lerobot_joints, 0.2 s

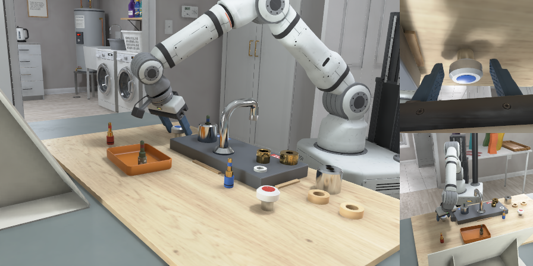R joints -6 43 80 -17 86 -27, 589 -12 839, -44 -34 -83, 62 -79 -1, 62. Torso joints 359. Camera 765 1055 1117, -21 -94 -26, -98 21 3
{"j1.pos": -5.7, "j2.pos": 42.9, "j3.pos": 80.3, "j4.pos": -16.9, "j5.pos": 86.4, "j6.pos": -26.9, "grip.pos": 56, "t1.pos": 359.2}

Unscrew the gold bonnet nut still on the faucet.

{"j1.pos": -6.2, "j2.pos": 43.0, "j3.pos": 77.5, "j4.pos": -16.6, "j5.pos": 89.2, "j6.pos": -27.2, "grip.pos": 56, "t1.pos": 359.2}
